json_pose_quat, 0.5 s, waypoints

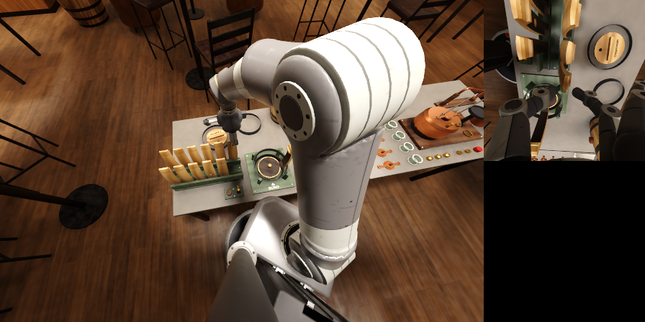R 340 421 285, 1 -1 -100, 75 66 0, 29, tips 0 -27 176, 30 123 159, 0 25 178, -30 124 157. Base. Camera -6 186 918, 37 20 -91, 47 -88 0
{"arm": {"position": [0.340, 0.421, 0.285], "rotation": [0.005, 0.414, 0.910, -0.004], "gripper": 0.029, "thumb": [0.000, -0.027, 0.176], "index": [0.030, 0.123, 0.159], "middle": [0.000, 0.025, 0.178], "ring": [-0.030, 0.124, 0.157]}, "base": [0.000, 0.000, 0.000]}

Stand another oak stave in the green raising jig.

{"arm": {"position": [0.337, 0.428, 0.252], "rotation": [0.001, 0.433, 0.901, 0.000], "gripper": 0.013, "thumb": [0.000, -0.019, 0.176], "index": [0.030, 0.125, 0.156], "middle": [0.000, 0.016, 0.178], "ring": [-0.030, 0.124, 0.158]}}
